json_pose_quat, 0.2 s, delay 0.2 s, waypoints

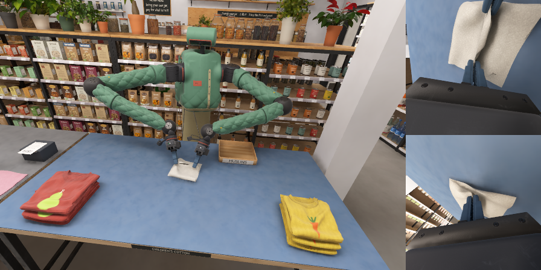R 710 -245 33, 63 15 -76, -76 30 -57, 2. L 755 -143 33, 44 -41 -80, -77 29 -57, 4. Base. Camera 1597 -281 711, -85 18 -49, 18 98 5
{"right": {"position": [0.710, -0.245, 0.033], "rotation": [0.313, -0.575, 0.742, -0.143], "gripper": 0.002}, "left": {"position": [0.755, -0.143, 0.033], "rotation": [0.078, -0.509, 0.801, -0.306], "gripper": 0.004}, "base": [0.000, 0.000, 0.000]}

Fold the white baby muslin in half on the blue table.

{"right": {"position": [0.697, -0.238, 0.029], "rotation": [0.308, -0.576, 0.744, -0.139], "gripper": 0.000}, "left": {"position": [0.743, -0.137, 0.029], "rotation": [0.076, -0.510, 0.802, -0.301], "gripper": 0.006}}
